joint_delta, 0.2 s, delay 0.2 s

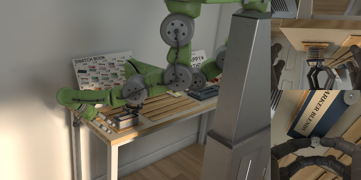R joints -43 18 16 68 131 127 139, 446 119 50, 5 -6 -100, 79 61 0, 13, tips 18 -14 130, 18 14 130, -18 5 129, -18 -5 129. L joints 42 -6 57 32 158 145 -93, 410 310 59, 2 -71 -70, 100 4 0, 126, tips 19 72 147, 18 -72 147, -18 -71 147, -18 71 147. Torso joints 773. Base. Camera -591 863 711, 74 -55 -39, -58 -82 4

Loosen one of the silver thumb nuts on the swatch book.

R500501502495504493461487t500515491i500477485m500480485r500520485 L500501500500500500500500i500500500m500500500r500500500
